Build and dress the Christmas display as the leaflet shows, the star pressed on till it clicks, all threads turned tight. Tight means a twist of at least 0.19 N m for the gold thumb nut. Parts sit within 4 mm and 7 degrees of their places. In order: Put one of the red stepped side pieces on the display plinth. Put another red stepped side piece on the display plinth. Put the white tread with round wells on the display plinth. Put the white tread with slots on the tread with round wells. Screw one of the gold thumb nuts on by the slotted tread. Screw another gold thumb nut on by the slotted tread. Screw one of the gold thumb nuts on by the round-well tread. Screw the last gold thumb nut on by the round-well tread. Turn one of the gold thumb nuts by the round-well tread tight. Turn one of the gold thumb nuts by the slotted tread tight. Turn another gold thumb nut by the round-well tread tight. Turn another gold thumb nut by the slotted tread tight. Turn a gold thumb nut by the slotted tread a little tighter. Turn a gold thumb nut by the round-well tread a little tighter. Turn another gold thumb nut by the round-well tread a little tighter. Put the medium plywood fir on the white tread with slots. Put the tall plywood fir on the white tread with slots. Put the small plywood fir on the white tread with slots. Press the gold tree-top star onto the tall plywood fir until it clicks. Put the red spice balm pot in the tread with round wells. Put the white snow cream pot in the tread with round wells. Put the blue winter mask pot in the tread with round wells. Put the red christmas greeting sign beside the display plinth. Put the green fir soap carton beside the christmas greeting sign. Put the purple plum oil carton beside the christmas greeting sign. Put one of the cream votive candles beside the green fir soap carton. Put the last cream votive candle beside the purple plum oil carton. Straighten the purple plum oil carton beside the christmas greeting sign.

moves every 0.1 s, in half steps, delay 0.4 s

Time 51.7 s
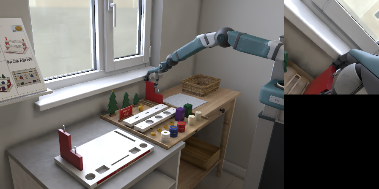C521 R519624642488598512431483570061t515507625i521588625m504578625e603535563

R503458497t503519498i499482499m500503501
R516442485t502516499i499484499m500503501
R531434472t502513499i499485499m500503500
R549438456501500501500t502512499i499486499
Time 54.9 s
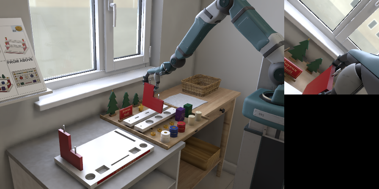C521 R510607574482597517433475570059t515508624i521588625m504576624e577495504

Rt502519498 B554500499
Rt502520498 B548500500
B541500500
B533500500
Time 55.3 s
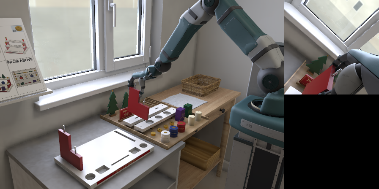C521 R493607555483597517433475570059t515508624i521588625m504576624e563495488

B525500500
B516500500
hold
hold
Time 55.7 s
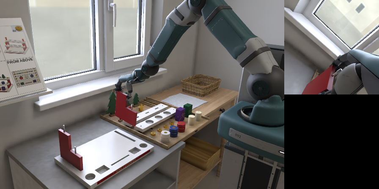C521 R478607539483597518433475570059t515508625i521588625m504575624e548495472

hold
hold
hold
R494528487497498500500
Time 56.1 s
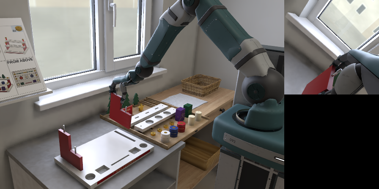C521 R473607534483597518433475570059t515508625i521588625m504575624e543495466

R488554478496498498500
R490550482
R495528494
R501510499
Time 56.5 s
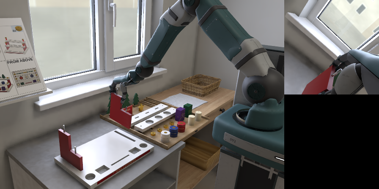C521 R473607534483597517433475570059t515508625i521588625m504575624e543495466

R501502499500500500500
hold
hold
R501502501
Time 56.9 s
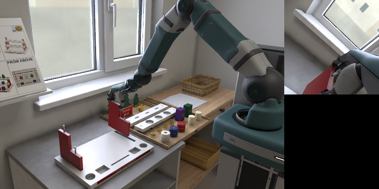C521 R471616531483597515432477570059t515508625i521588625m504575624e539500469

R503506500
R504508499
R504506496
R506502492
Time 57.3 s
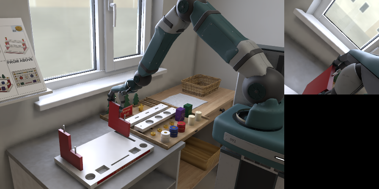C521 R472617531483597515432477570059t515508625i521588625m504575624e539501469

R508500488
R508498485
R508498485
R511500485
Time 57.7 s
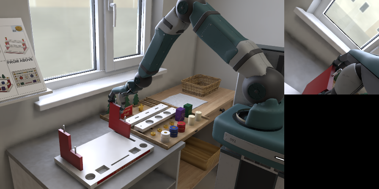C521 R472618530483597515432477570059t515508625i521588625m504575624e539501469

R511500485499500499500
R511498485
R512498486
R512500489
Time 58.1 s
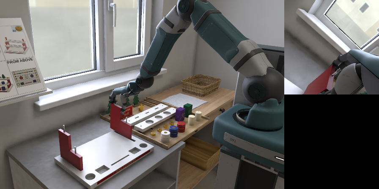C521 R474618528483597515432477570059t515508625i521588625m504575624e539500468

R513502494
R513502496
R514504498
hold
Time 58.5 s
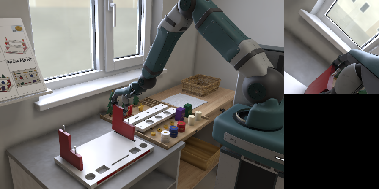C521 R476618524483597515432478570059t515508625i521588625m504575624e540498467

R503500500500500500500t502518498
hold
Rt502516499i500484499
Rt502515499i500485499m500501500
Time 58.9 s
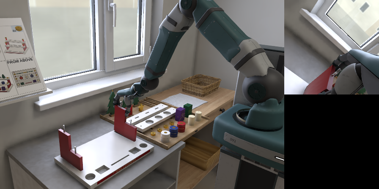C521 R479619523483597515432478570059t515508625i521588625m504575624e541498467

Rt502514499
hold
Ri499486500
R503500500t501513499
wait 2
Rt502515499i499484499
R499500501499500499500
R497502503497500497500
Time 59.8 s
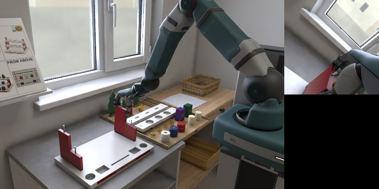C521 R480619524483597515432477570059t515508624i522589625m504576624e541498467

R494504505496500496500
R494506505495500494500t501515499i499485500
R494506505496500496500
R494504505496500496500
R496504504
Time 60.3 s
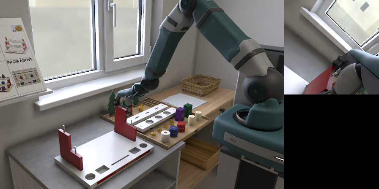C521 R480620524484598515432478570059t516508624i521588625m504576624e541498467

R497508503499500499500t501517499i500483499m500499500
R500512500
R500512500
R500508500i499484499
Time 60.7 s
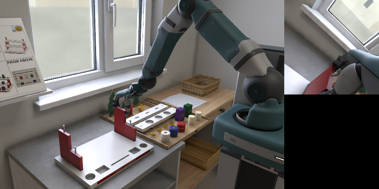C521 R478621525488599511431483571059t515508624i521589625m504576624e540499468

hold
hold
R500502500t501513499i499488500
Rt500504500i500496500
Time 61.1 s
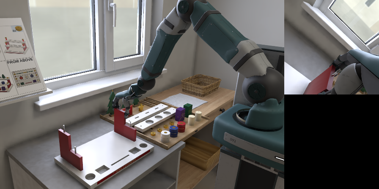C521 R478623525488599510431484571059t515508624i521588625m504576624e539501469

Rt500499500i500501500m500501500
Rt500497500i500503500m500504500
Rt500495500i500504500m500506500
Rt500486500i500512500m500520501
Rt500490500i500509500
